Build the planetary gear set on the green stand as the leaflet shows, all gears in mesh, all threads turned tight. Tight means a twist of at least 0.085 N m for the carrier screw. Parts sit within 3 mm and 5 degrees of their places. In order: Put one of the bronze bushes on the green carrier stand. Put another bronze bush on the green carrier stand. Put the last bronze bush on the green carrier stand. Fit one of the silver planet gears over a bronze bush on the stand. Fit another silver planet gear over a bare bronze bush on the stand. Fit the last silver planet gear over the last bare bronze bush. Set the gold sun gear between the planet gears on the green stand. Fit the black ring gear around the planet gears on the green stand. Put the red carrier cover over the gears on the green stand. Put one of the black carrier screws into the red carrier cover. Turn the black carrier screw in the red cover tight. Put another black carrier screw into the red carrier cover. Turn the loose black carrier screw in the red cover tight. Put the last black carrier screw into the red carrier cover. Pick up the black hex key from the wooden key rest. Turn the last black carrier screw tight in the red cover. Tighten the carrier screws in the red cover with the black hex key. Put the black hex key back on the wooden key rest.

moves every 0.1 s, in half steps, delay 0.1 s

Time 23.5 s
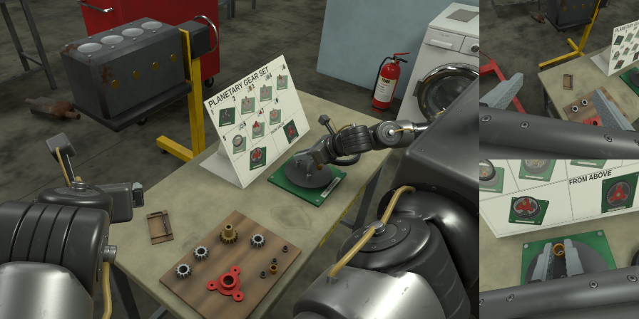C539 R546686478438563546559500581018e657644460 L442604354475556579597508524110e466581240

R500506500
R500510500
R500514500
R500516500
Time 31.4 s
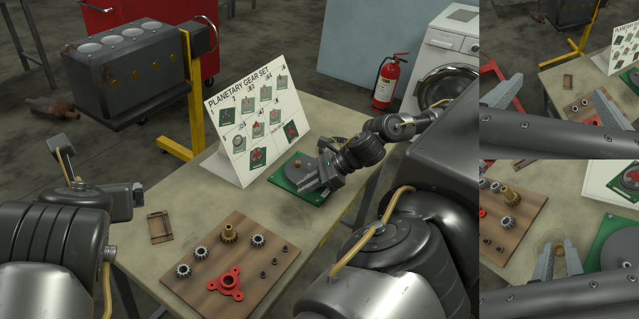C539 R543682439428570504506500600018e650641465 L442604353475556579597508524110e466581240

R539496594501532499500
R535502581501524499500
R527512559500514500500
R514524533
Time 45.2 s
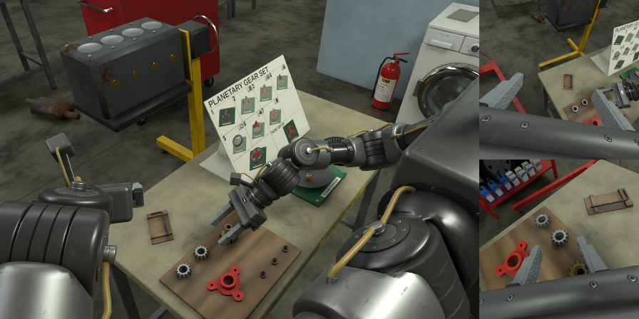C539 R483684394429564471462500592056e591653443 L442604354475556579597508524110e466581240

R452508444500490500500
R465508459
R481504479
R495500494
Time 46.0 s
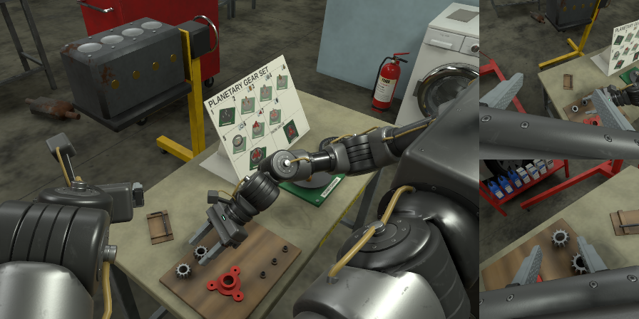C539 R473686383432564466455500590056e578650435 L442604354475556579597508524110e466581240

R489512494
R477526489
R470534484
R468536486
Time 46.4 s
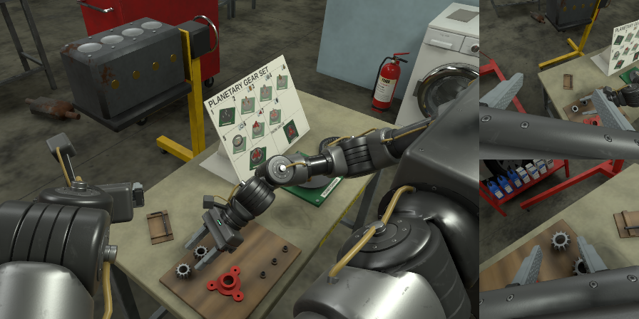C539 R470690382432565466455500590056e576650432 L442604353475556579597508524110e466581240

R471532486
R475528487
R482520492
R489514494
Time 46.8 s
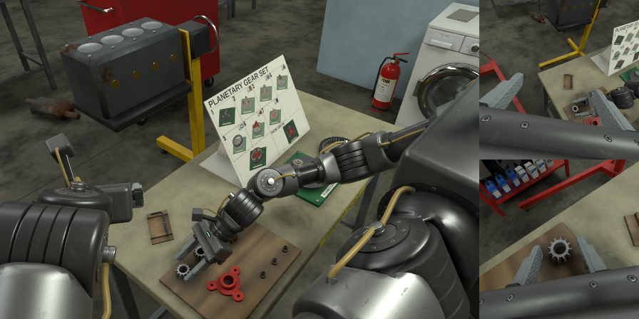C539 R464696379432564466455500589056e571649426 L442604353475556579597508524110e466581240

R494508497
R499502499
hold
hold
R501500501500500500460
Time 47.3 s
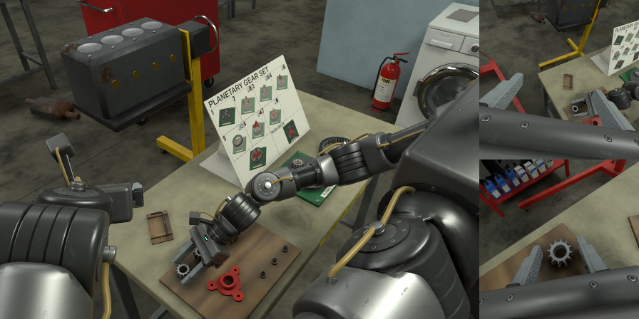C539 R463698378432564466455500590056e570648424 L442604353475556579597508524110e466581240

R500500500500500500460
R500500500500500500460
R500498500500500500460
hold
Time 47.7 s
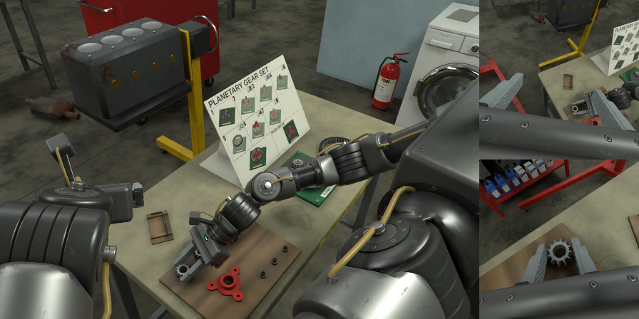C539 R463698378432564466455500590039e570648424 L442604353475556579597508524110e466581240

hold
R500488500
R500470500e503500503
R508448506
R519432515
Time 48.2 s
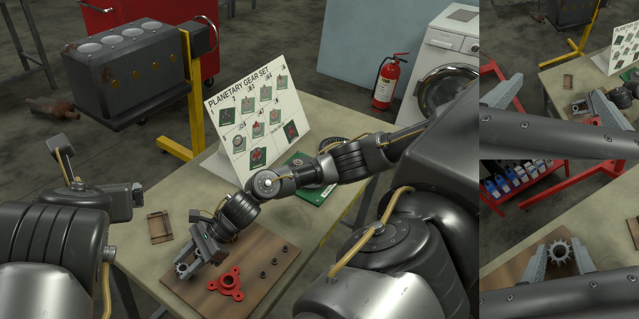C539 R463696378432565466456500590039e570648425 L442604353475556579597508524110e466581240

R536434534500504500500
R559452557500510500500
R577474571499514501500
R582484577499516501500e585526553
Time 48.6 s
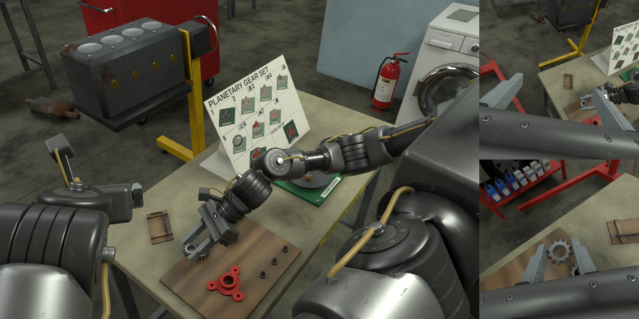C539 R468683383431565468458500591039e576648434 L442604353476556579597508524110e466581240

R582490577500518500500e585522547
R582490577500518500500e585516547
R582490577500518500500e587508546
R582492577499518499500e588502544
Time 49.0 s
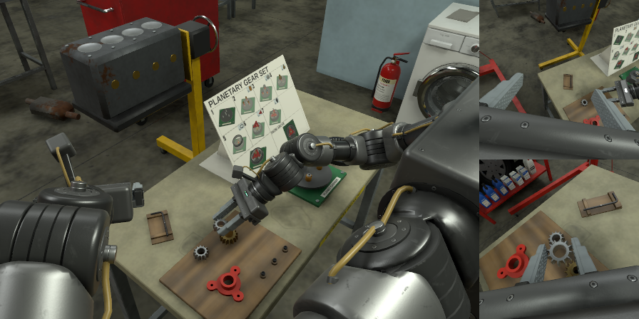C539 R488680401426564478471500596039e594653445 L442604353476556579597508524110e466581240

R584492578500518500500e588498541
R585494580500518500500
R584496578500518500500
R584500578500518500500
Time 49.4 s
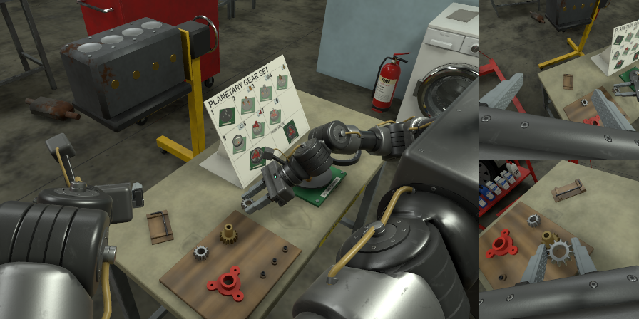C539 R505678418424564488484500599039e613653455 L442604354476556579597508524110e466582240

R582502577500518500500
R582502577500518500500
R584504578500518500500
R582504577500518500500
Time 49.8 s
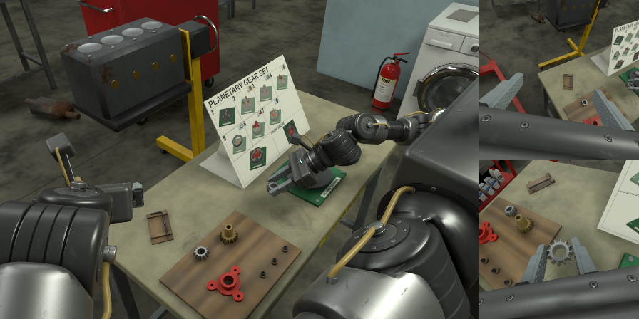C539 R523678435423564498497500600039e635649461 L442604353476556579597508524110e466581240

R582504577500518500500
R581504575500516500500
R576510569500514500500
R565518560500510500500
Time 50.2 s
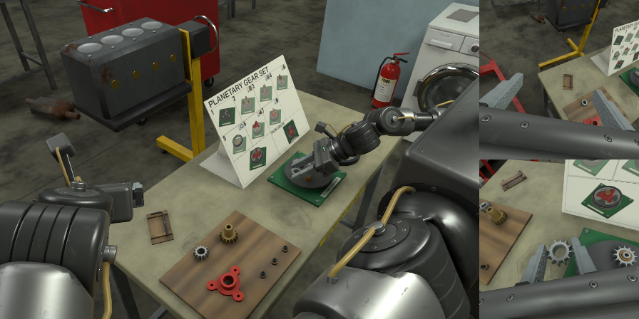C539 R541679451424564508510500599039e657641463 L442604354476556579597508524110e466581240

R546528542
R524534521
R507530507
hold
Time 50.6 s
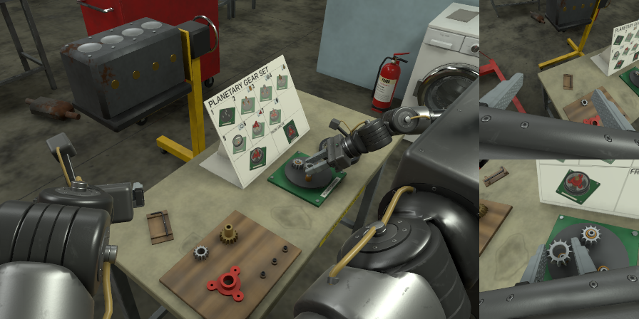C539 R552684461424564511514500599039e668636462 L442604354475556579597508524110e466581240

hold
hold
hold
R501502499
R500504497
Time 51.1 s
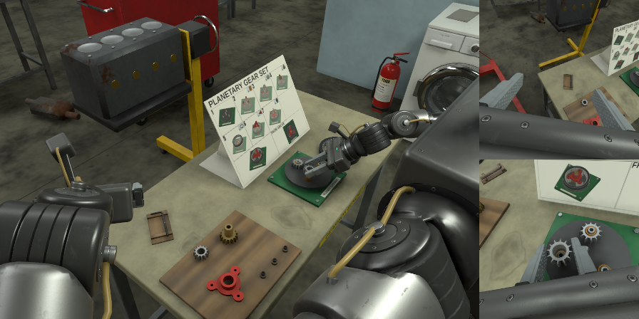C539 R551686461424564511514500599039e668637461 L442604353475556579597508524110e466582240

hold
R499504499
R500508500
R501514499
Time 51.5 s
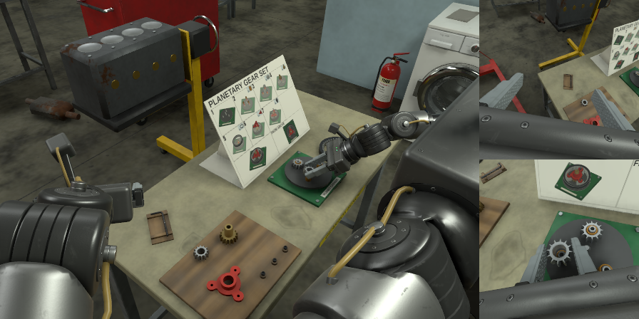C539 R551687460424564511514500599039e668637460 L442604353475556579597508524110e466582240

R501516499
R500518500
R500518500
R500516500
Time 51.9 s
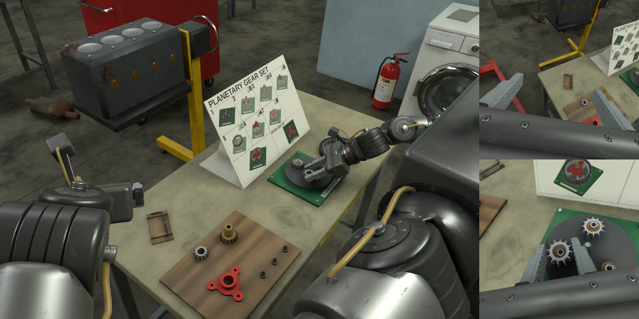C539 R551690460424564511514500599039e668639459 L442604354475556579597508524110e466582240

R500512500
R500508500
hold
hold
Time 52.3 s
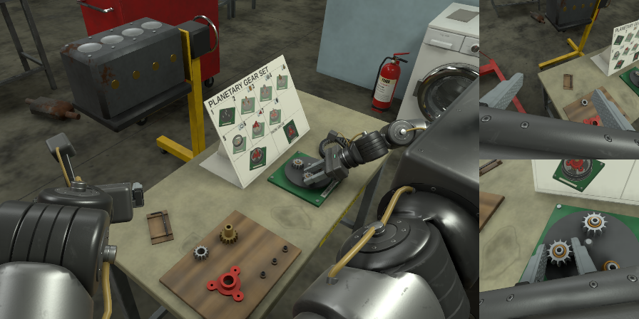C539 R551693460424564511514500599039e668641458 L442604353475556579597508524110e466582240

R500502500500500500510
hold
R500502500
hold
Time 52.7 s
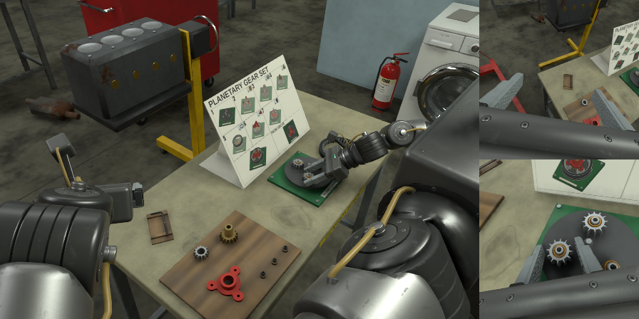C539 R551693460424564511514500599049e668641458 L442604353475556579597508524110e466582240

hold
hold
R510484499499498499500
R516468494500494497507
R511456474502486493500
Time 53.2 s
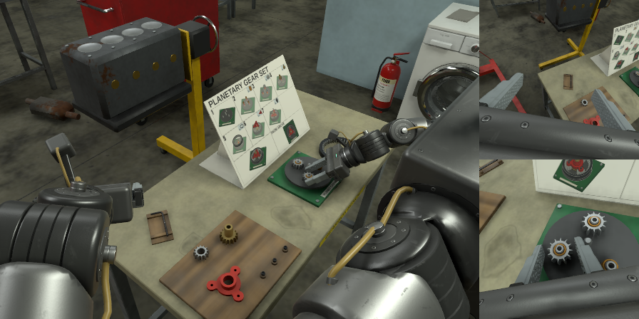C539 R552692460424565510514500599049e668640458 L442604353475556579597508524110e466582240

R501456450502476490500
R484468431502472487500
R470484419501468486500
R461494414502466485500
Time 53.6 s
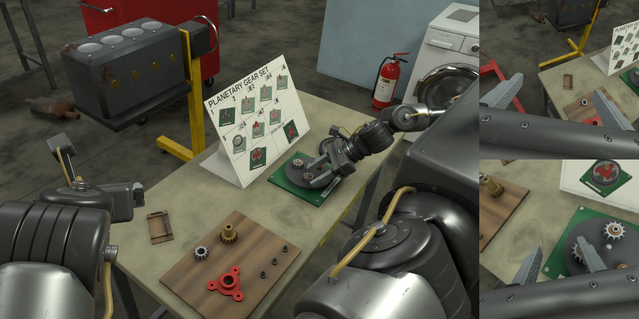C539 R551683448429570498496498600056e665635464 L442604353475556579597508524110e466582240

R458500414502466485500
R456502413502468485500
R456502416502468485500
R452502417501470486500
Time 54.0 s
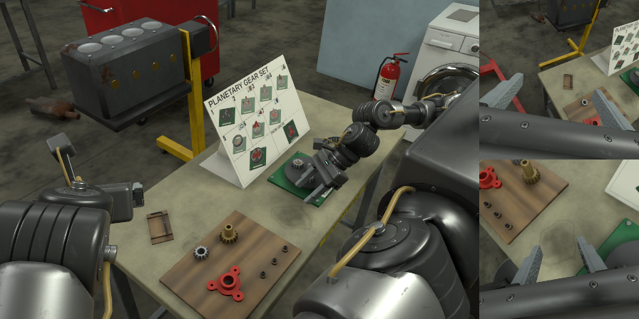C539 R542684430439578484472498596056e643639468 L442604354475556579597508524110e466582240

R445500418501474489500
R433500426500484492500
R423500432e384502475
R415500442e392492476
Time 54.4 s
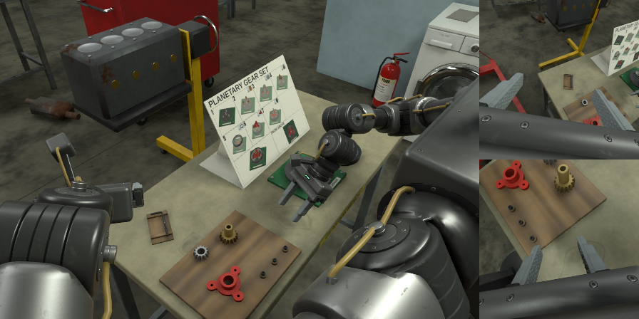C539 R529684413448582475457500590056e617642466 L442604353475556579597508524110e466582240

R409500453e401492471
R407500463
R403498467
R401498471
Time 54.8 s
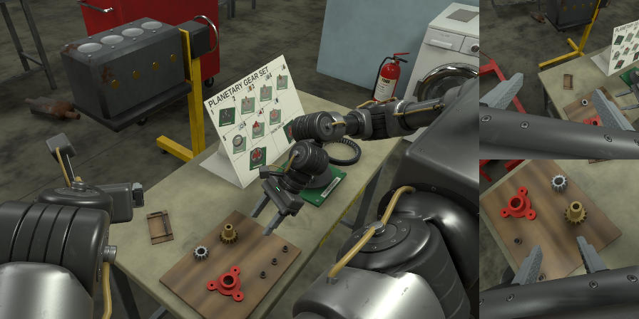C539 R510684403449582475457500590056e595640460 L442604353475556579597508524110e466581240

R402500472
R409500474
R419500476
R434498481
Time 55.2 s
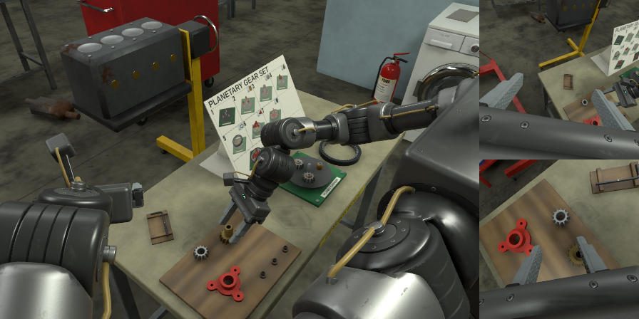C539 R489684397449582475457500590056e577637450 L442604353475556579597508524110e466581240

R450498486
R473498494
hold
R501500501
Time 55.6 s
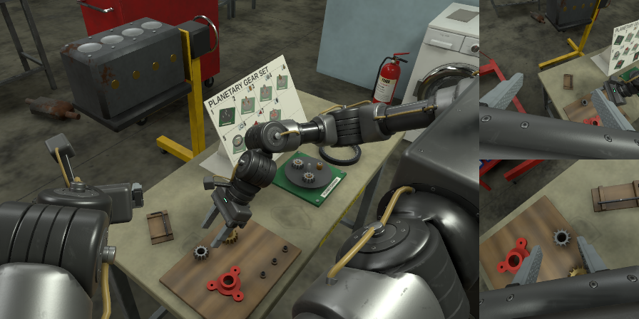C539 R480684394448582475457500590056e569634444 L442604353475556579597508524110e466581240

hold
R500504500
R492516497
R482530495
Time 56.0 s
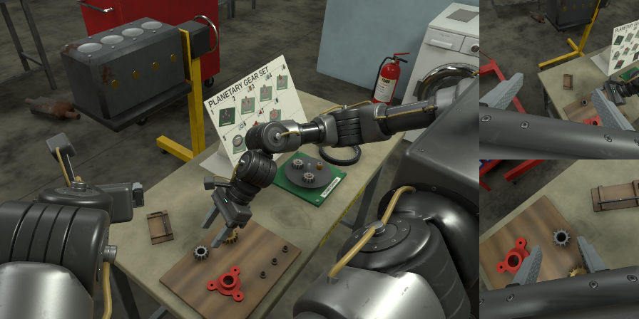C539 R480685395448582475457500590056e569635444 L442604353475556579597508524110e466581240

R476540492
R475544490501502501500
R478540490
R482534492500500500500
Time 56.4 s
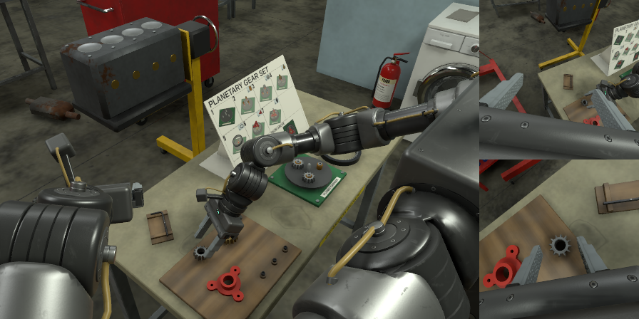C539 R475694393448582476458500591056e567636440 L442604353475556579597508524110e466581240

R486526494
R490518495
hold
R500502500
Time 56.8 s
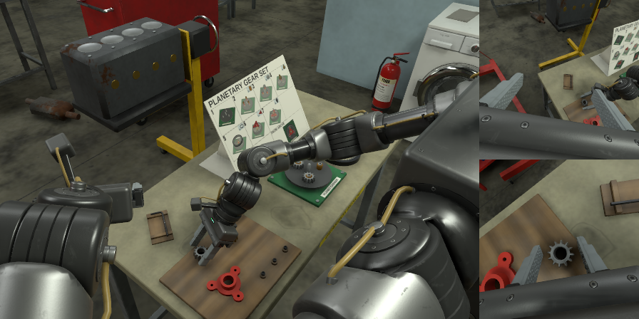C539 R472699391448582476458500591056e565637436 L442604353475556579597508524110e466581240

hold
hold
R501500501500500500460
R501500501500500500460
R500500500500500500460
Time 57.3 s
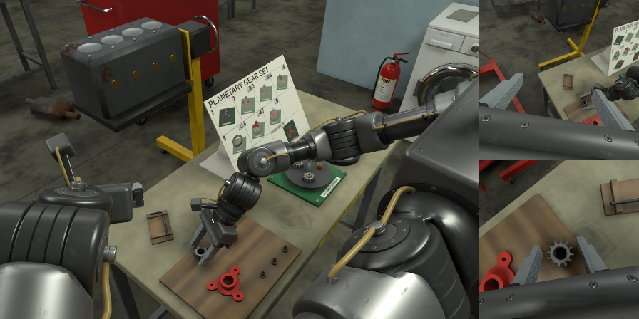C539 R472699391448582476458500591056e565637435 L442604353475556579597508524110e466581240

R500498500500500500460
R500498500500500500490
R500498500500500500490
R500496500500500500490
R500482500
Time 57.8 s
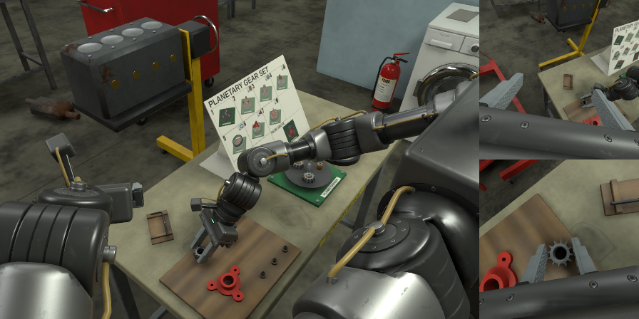C539 R472699391448582476458500591039e565637435 L442604353475556579597508524110e466581240

R501462501
R510444508e503488519
R520434517500502500500
R542442538500506500500
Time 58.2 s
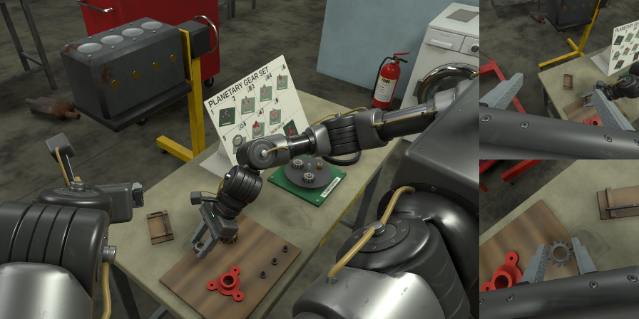C539 R473692392448582476458500591039e565635438 L442604353476556579597508524110e466581240

R562458557500508500500
R573474569500512500500
R576486572499514499500
R577490571499516499500
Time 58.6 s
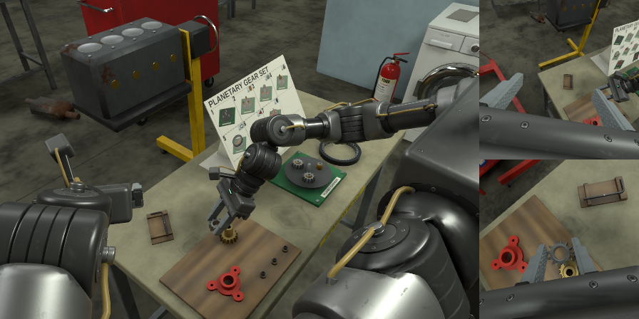C539 R485682403446582480464499593039e574635449 L442604353476556579597508524110e466581240

R577490571500516500500
R577490571500516500500e578508545
R580492571499516499500e580504544
R578492572500516500500
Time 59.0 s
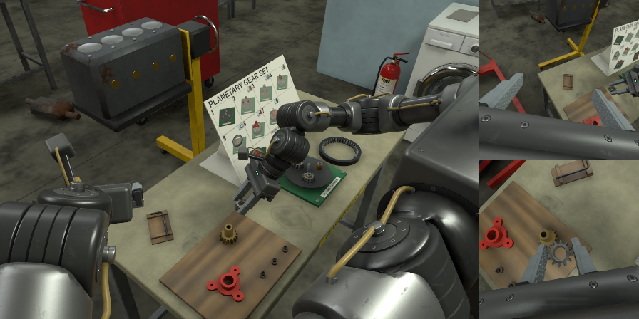C539 R501679418444582486475500597039e590636461 L442604353476556579597508524110e466581240

R578494572500516500500
R577496571500516500500
R577498571500516500500
R577500571499516499500
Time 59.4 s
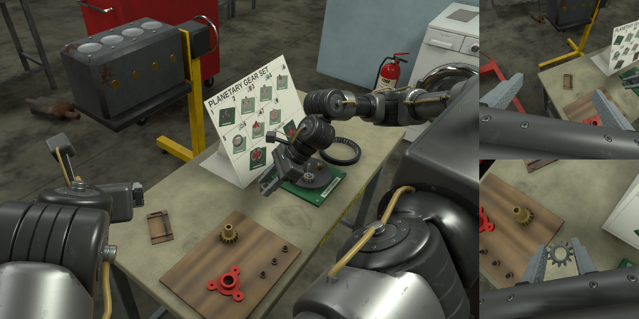C539 R518678433443582493487500599039e609635470 L442604354476556579597508524110e466581240

R577502571499514499500
R577504571500514500500
R577502573500516500500
R578502572500516500500
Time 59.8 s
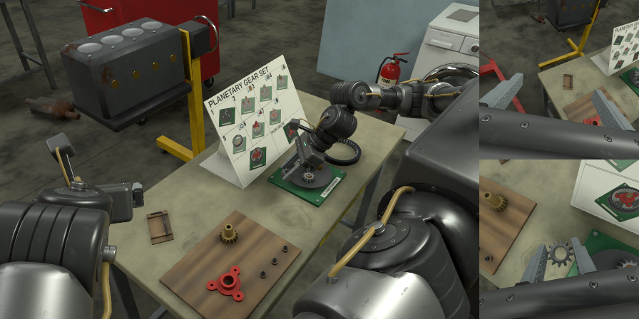C539 R532678447443582498497500600039e629632475 L442604354476556579597508524110e466581240

R577504571500516500500
R576504569500516500500
R574506568500514500500
R563514559503508500500
